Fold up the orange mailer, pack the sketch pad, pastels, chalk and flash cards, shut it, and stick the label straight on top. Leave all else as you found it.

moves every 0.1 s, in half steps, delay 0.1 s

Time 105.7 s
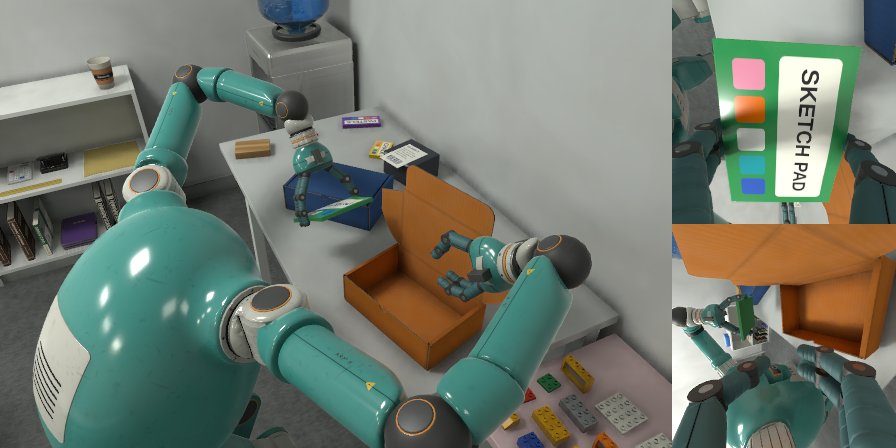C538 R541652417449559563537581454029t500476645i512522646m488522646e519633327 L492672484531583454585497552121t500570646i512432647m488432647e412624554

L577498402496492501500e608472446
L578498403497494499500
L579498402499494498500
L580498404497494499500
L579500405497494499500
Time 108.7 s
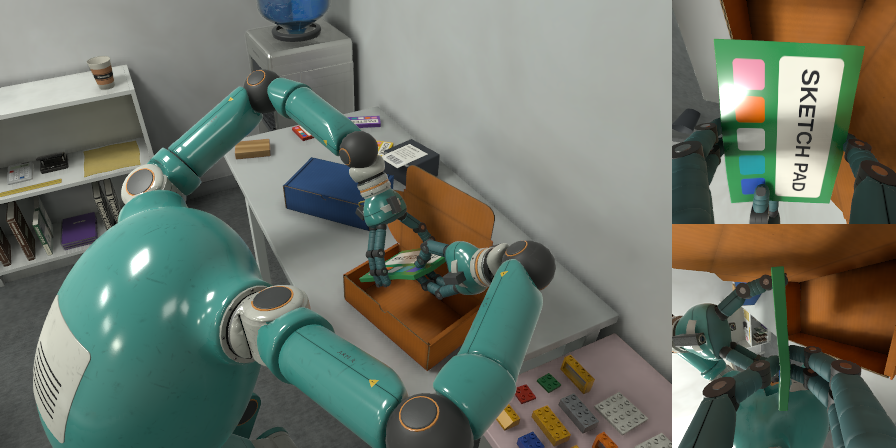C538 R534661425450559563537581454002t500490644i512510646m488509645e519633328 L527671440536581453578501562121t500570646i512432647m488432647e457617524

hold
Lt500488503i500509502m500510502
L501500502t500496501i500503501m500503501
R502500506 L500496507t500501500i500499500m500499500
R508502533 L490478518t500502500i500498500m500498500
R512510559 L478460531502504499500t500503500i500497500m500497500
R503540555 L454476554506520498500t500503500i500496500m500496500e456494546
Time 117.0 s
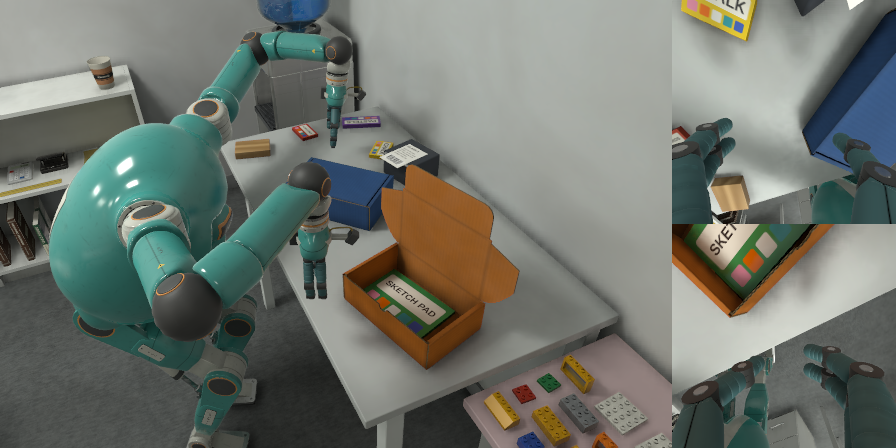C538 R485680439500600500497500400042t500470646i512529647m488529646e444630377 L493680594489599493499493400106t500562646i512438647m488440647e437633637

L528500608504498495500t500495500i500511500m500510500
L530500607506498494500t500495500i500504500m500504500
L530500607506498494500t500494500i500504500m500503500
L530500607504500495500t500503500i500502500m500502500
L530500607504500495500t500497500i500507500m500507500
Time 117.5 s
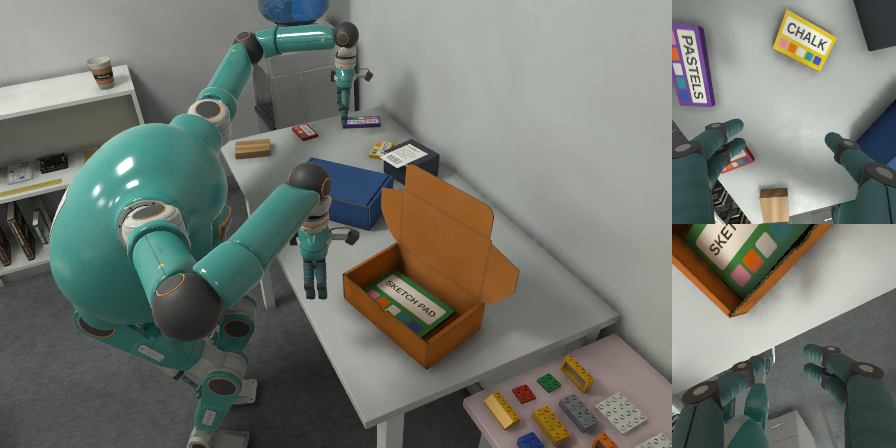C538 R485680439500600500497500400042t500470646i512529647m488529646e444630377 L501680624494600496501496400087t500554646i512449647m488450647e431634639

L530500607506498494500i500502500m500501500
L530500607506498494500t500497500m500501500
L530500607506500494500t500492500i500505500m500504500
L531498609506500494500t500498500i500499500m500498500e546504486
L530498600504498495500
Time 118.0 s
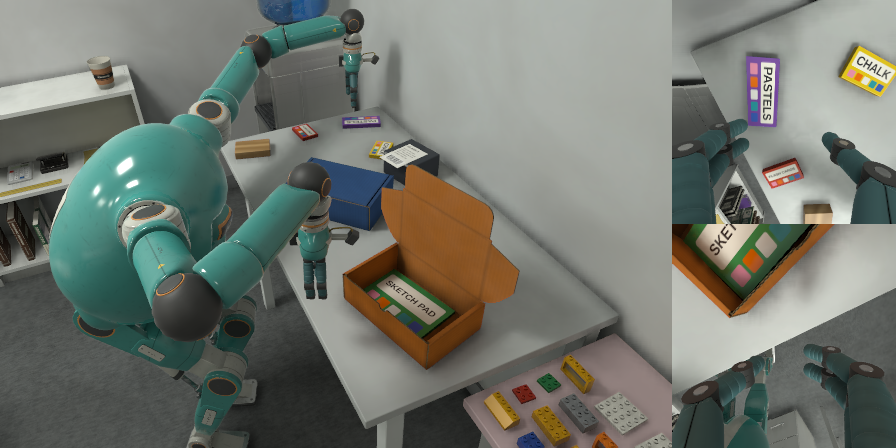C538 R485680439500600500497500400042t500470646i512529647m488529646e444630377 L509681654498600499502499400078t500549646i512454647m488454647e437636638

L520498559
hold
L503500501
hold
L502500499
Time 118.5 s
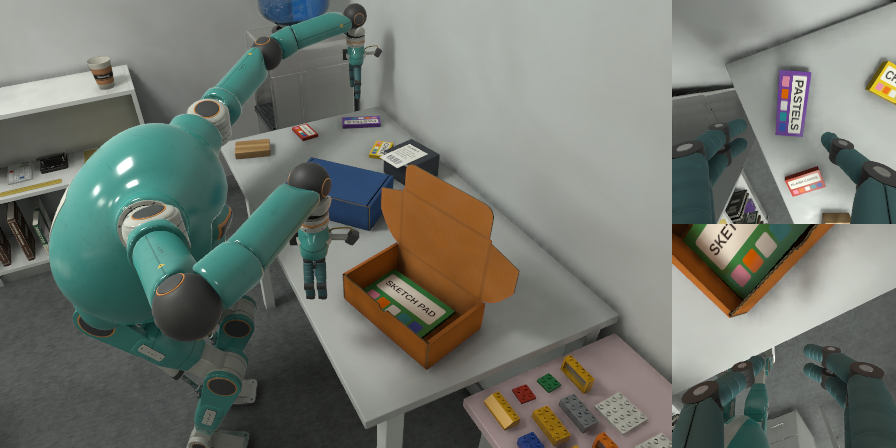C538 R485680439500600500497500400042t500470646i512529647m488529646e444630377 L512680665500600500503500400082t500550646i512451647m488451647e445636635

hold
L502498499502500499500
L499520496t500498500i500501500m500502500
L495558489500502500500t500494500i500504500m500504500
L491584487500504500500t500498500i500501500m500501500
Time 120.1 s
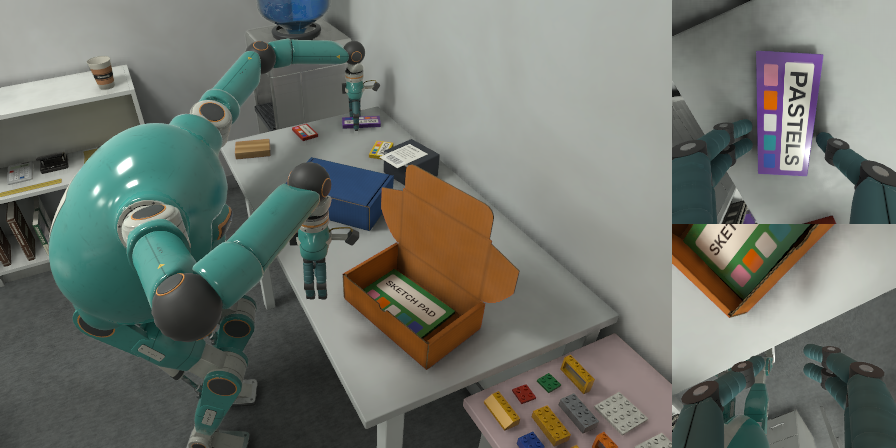C538 R485680439500600500497500400042t500470646i512529647m488529646e444630377 L510707662500600501500501400069t500544645i512458646m488458646e439641638

Lt500488500i500510500m500511500
Lt500496500i500502500m500502500
Lt500490498i500506499m500505499
Lt500484497i500510498m500509498
Lt500485497
Lt500483497i500513498m500512498
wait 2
L500450500
L499396498
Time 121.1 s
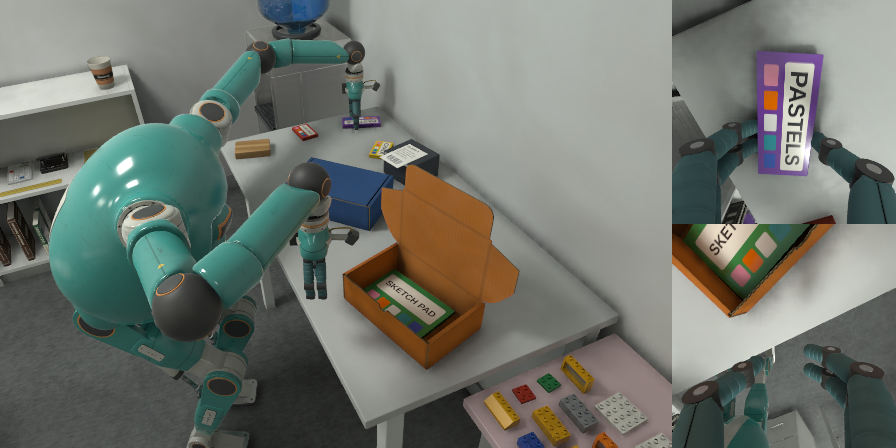C538 R485680439500600500497500400042t500470646i512529647m488529646e444630377 L510707661500600501500501400053t500536645i512466647m488466646e439641638

L498374489
L496388472
L493432431500498500500
L489474392498496501500
L485494376498494501500
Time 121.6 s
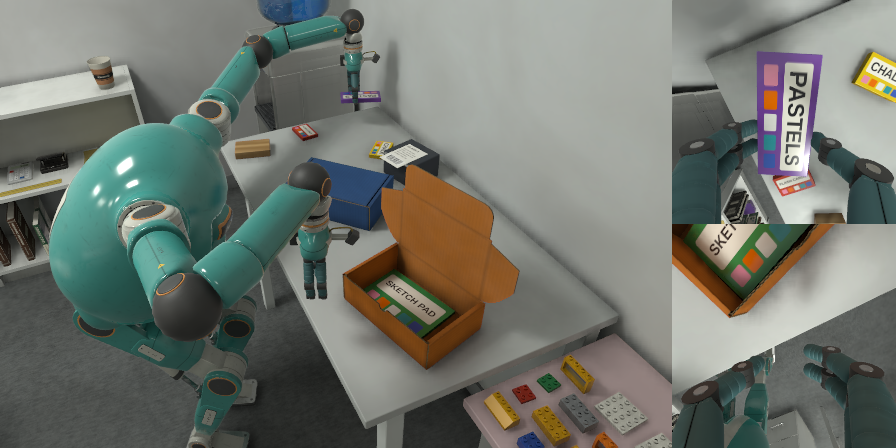C538 R485680439500600500497500400042t500470646i512529647m488529646e444630377 L510681654501600501501501400053t500536645i512466647m488466646e437636638

L486500373498494501500
L486502373498494501500
L486502373498494501500
L485502371497494499500
L485502371497494499500e527496490
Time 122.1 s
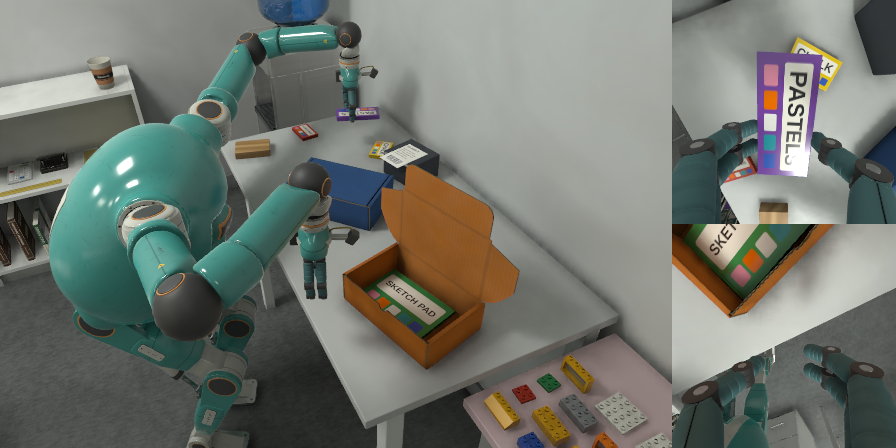C538 R485680439500600500497500400042t500470646i512529647m488529646e444630377 L506680620500600502506502400053t500536645i512466647m488466646e434634638

L486500373498494501500e542496484
L486498373498496501500e552500480
L484502374498496501500e560502475
L485500376498494501500e566496466
L485500376498494501500
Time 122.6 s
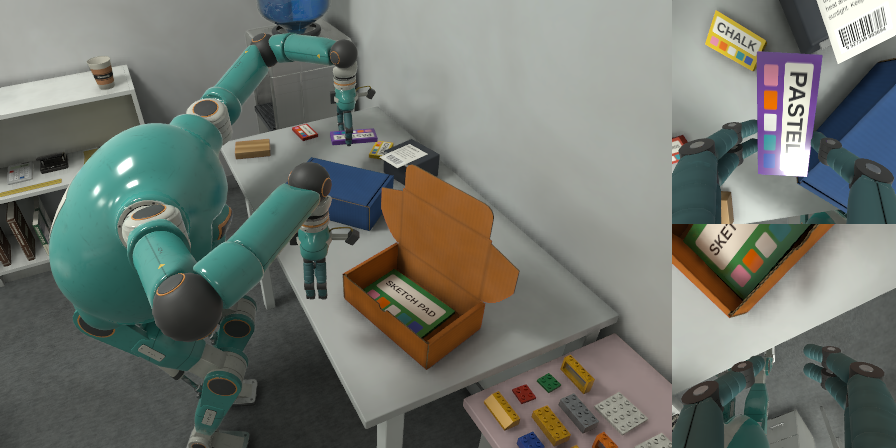C538 R485680439500600500497500400042t500470646i512529647m488529646e444630377 L501680584500600502511502401053t500536645i512466647m488466646e446634633

L485500376498494501500
L485500376498494501500
L485498376499494498500e577490428
L486498373499494498500e575488417
L484500374498494501500e571490408
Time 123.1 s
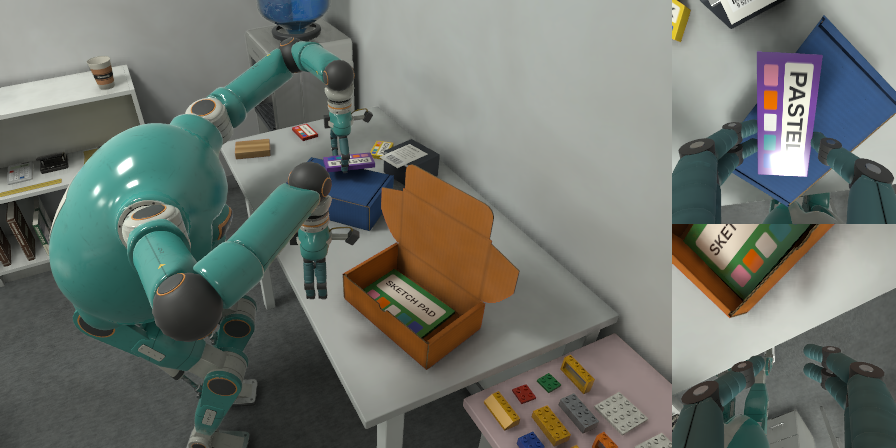C538 R485680439500600500497500400042t500470646i512529647m488529646e444630377 L497680550500600501516501401053t500536645i512466647m488466646e468633617

L485502376498494501500e563492403
L487500375500494500500e557492393
L485498376500494500500e547490385
L486498385499496498500e534490391
L492500429499498498500e518496436
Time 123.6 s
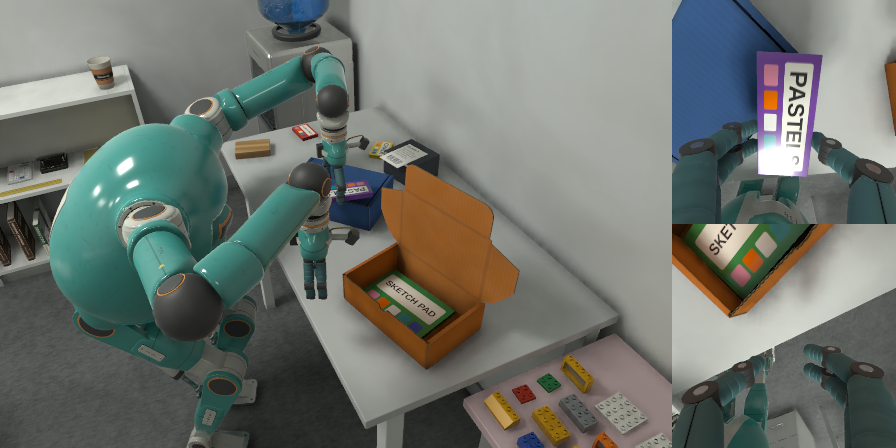C538 R485680439500600500497500400042t500470646i512529647m488529646e444630377 L493680512500600502522502403053t500536645i512466647m488466646e487629582

Le505498478
hold
hold
L500498500
hold
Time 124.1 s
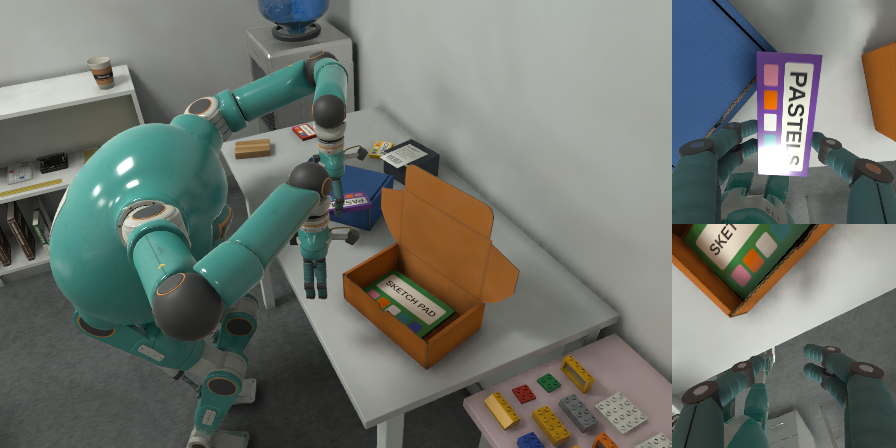C538 R485680439500600500497500400042t500470646i512529647m488529646e444630377 L492681506500600501523501403053t500536645i512466647m488466646e488629580

B500498500
B501494500
B503487500
B505480500
B506474500
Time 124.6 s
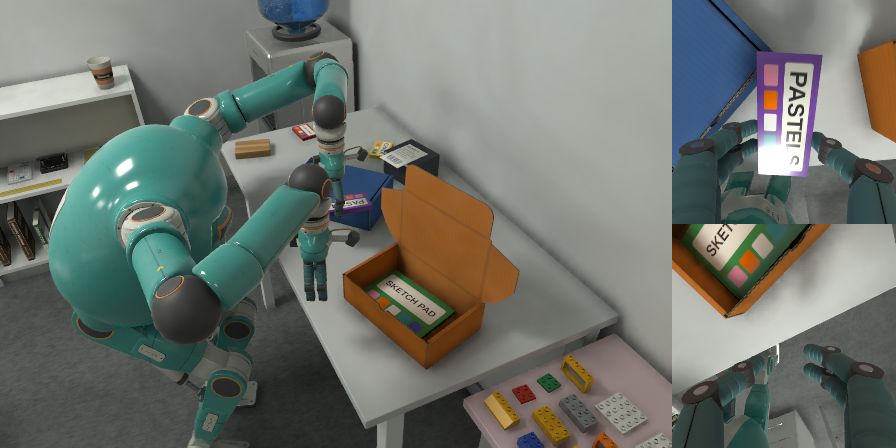C538 R485680435500600500497500400042t500470646i512529647m488529646e445630372 L493680502500600501523501403053t500536645i512466647m488466646e488629575

B507470501
B507468501
B507467501
Li500514497 B507468500
B506470500
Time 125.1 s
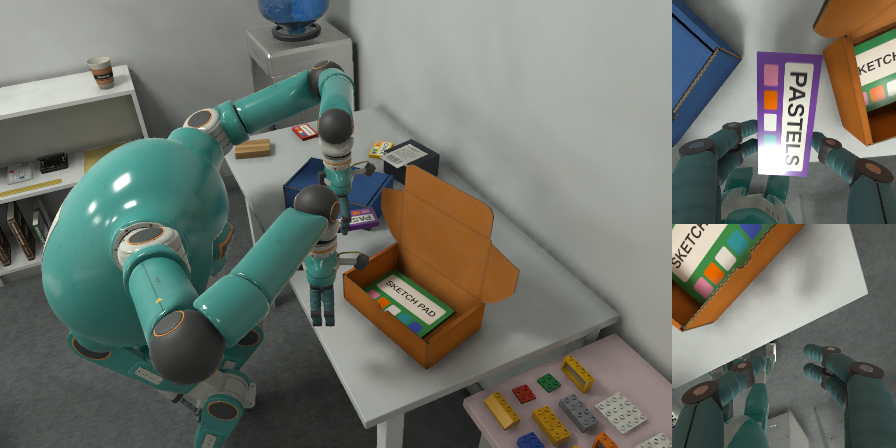C538 R488680420500600500497500400042t500470646i512529647m488529646e448630358 L496680487500600501523501403053t500536645i512466647m488466646e491629561

L500500500 B505475500
B504480501
B503486501
B502493500
hold
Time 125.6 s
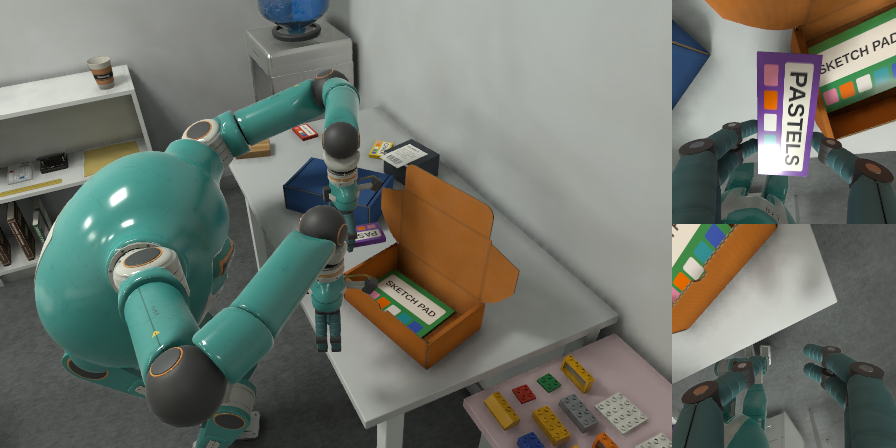C538 R491680407500600500498500400042t500470646i512529647m488529646e450630345 L498680474500600501523501403053t500536645i512466647m488466646e493629548

hold
hold
hold
L506500494500498500500
L527500468500488500500
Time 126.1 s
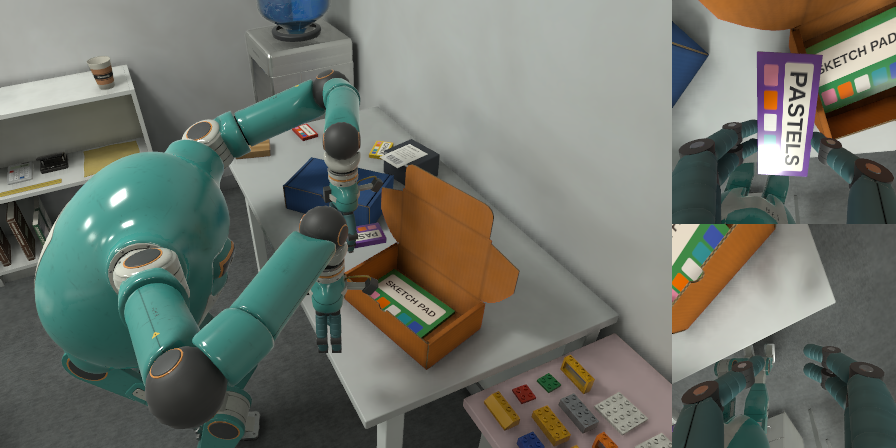C538 R491680407500600500498500400042t500470646i512529647m488529646e450630345 L498680474500600501523501403053t500536645i512466647m488466646e493629548

L552502437500478500500
L563504425500472500500
L565502424500472500500
L565502424499472498500
L565502424499472498500
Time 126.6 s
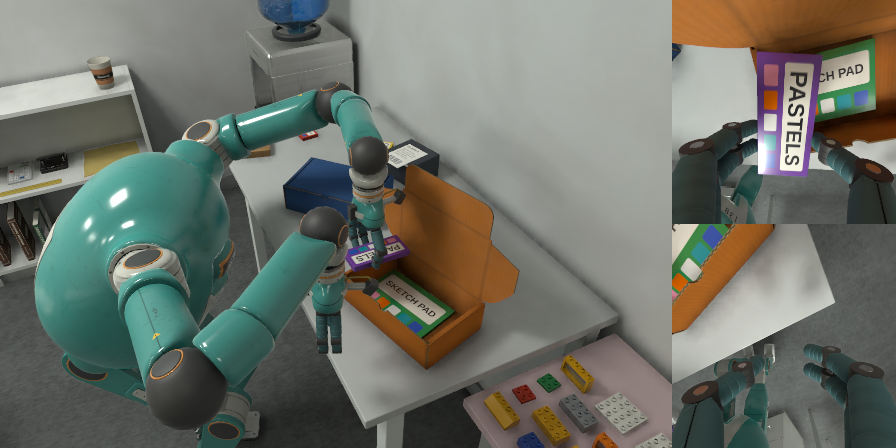C538 R491680407500600500498500400042t500470646i512529647m488529646e450630345 L511681458499600501542502409053t500536645i512466647m488466646e496630530

L561502426499472498500
L558502431499474498500
L540500455499482498500
L515498483
hold
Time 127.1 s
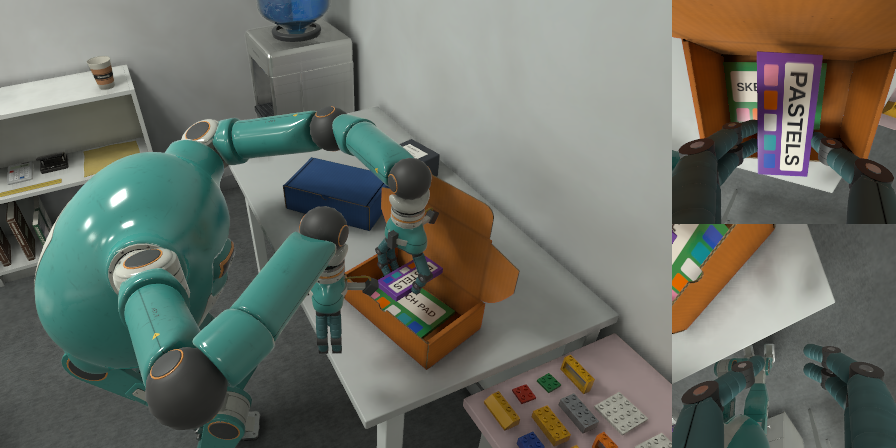C538 R491680406500600500498500400042t500470646i512529647m488529646e450630345 L526682440498600501562502421053t500536646i512466647m488466646e493633506

hold
L500500500501500497500
hold
L501514502
L503550505
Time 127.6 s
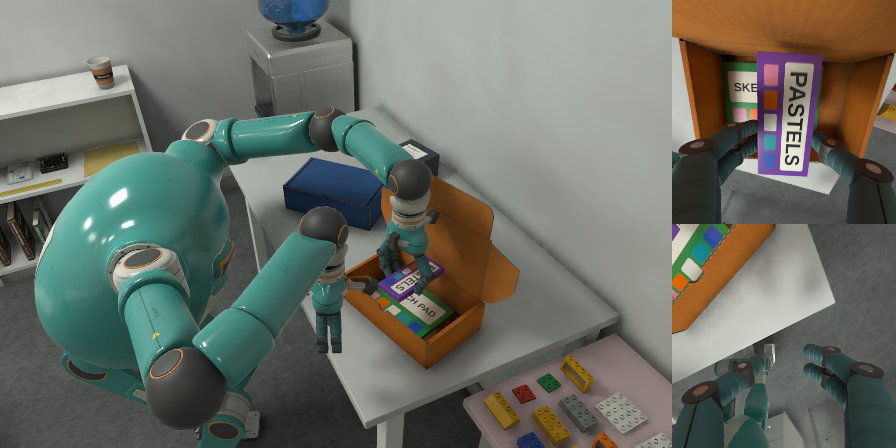C538 R491680407500600500498500400042t500470646i512529647m488529646e450630345 L526682440500600501562501422053t500536646i512466647m488466646e493632505

L505582508
L503592505
L498582501
L497552499
L500524500t500490498i500508498m500507499
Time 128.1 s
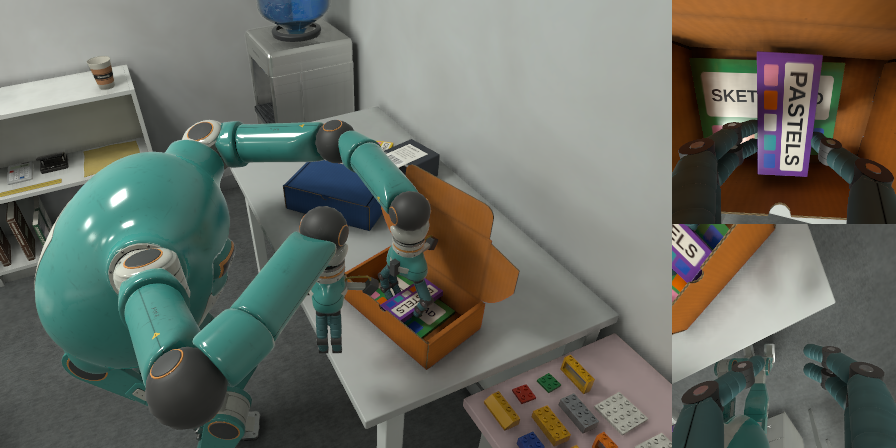C538 R491680407500600500498500400042t500470646i512529647m488529646e450630345 L527702441500600501562501422053t500536646i512466647m488466646e496643509

Lt500498500i500501500m500501500
Lt500501500i500499500m500499500
Lt500502500i500498500m500497500
Lt500503500i500496500m500496500
Lt500506500i500493500m500493500
Lt500507500i500491500m500491500
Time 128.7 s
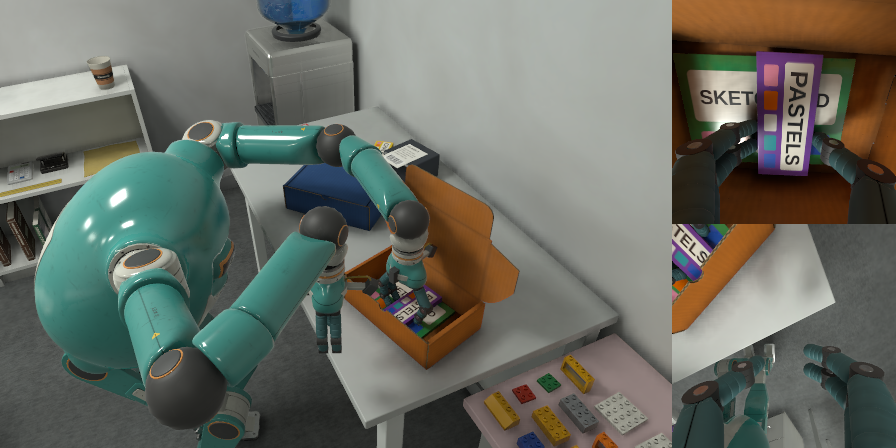C538 R491680407500600500498500400042t500470646i512529647m488529646e450630345 L527704441500600501562501422061t500540646i512462647m488462646e496644509

Lt500506500i500491500m500492500
Lt500502500m500493500
Lt500499500i500496500
hold
Li500499500m500499500
Lt500497500i500502500m500502500
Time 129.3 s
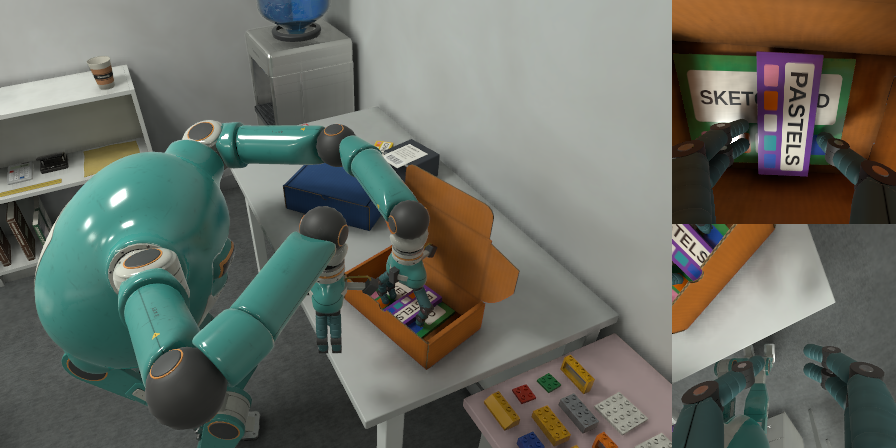C538 R491680407500600500498500400042t500470646i512529647m488529646e450630345 L527704441500600501562501422074t500544646i512454647m488454646e496644509

Lt500491499i500507500m500508500
Lt500486498i500512499m500512499
Li500511500m500511500
Lt500508500i500498500m500497500
Lt500512501i500494501m500494501
Lt500512501i500493500
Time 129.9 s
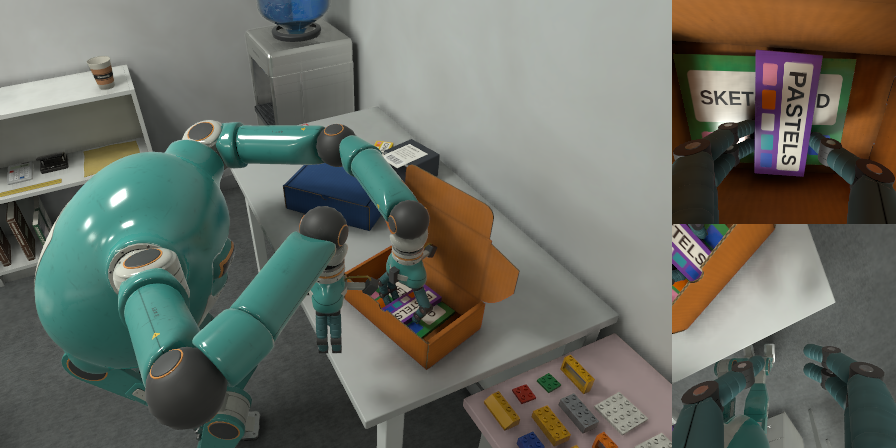C538 R491680407500600500498500400042t500470646i512529647m488529646e450630345 L527704441500600501562501422057t500536645i512462646m488462646e496644509

Lt500504500i500495500m500495500
L500498500t500499500m500496500
L496460498t500498500i500500501
L492408496t500502500i500498500m500496500
L482388505498498501500t500504500i500497500
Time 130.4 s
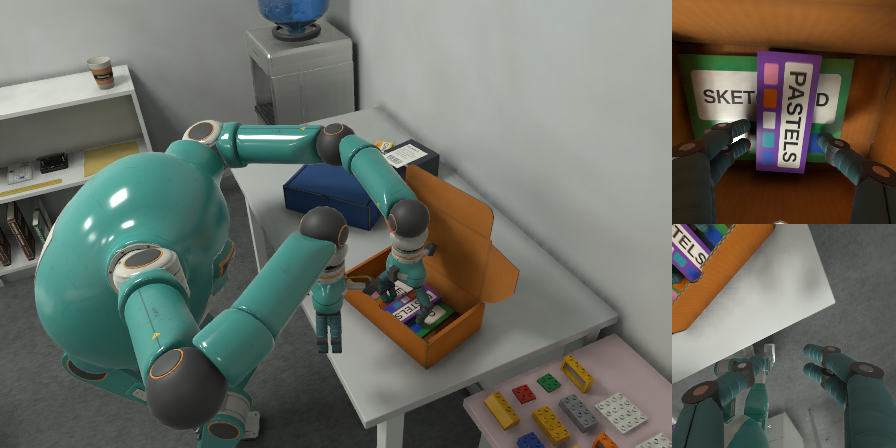C538 R491680407500600500498500400042t500470646i512529647m488529646e450630345 L527701441500600501562501422073t500545645i512455647m488455647e496642508

L469400523498494501500t500504500
L451438549501488502500e501450564
L435478572501484502500e507468594
L428498588501484502500i500499500
L429504597501482502500
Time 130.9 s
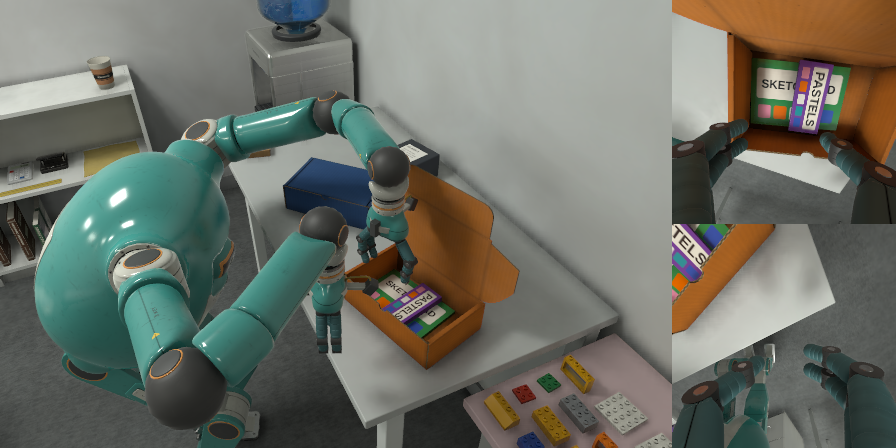C538 R491680407500600500498500400042t500470646i512529647m488529646e450630345 L516680450500600501568501427079t500549645i512453647m488452647e495629522

L438502606499484503500
L451502611499486503500
L466502616501490502500
L476502621501492502500
L483502624501494502500e452504616
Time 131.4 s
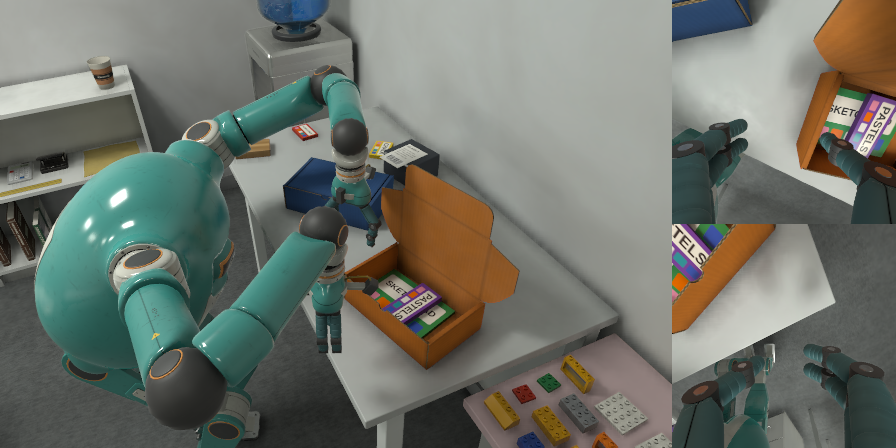C538 R491680407500600500498500400042t500470646i512529647m488529646e450631345 L501680480500600500577500437079t500549645i512452647m488452647e491627554

L488502623501494502500e441504611
L493500620501494502500e432506607
L498500621501492502500
L510500620501492502500
L521500620501492502500
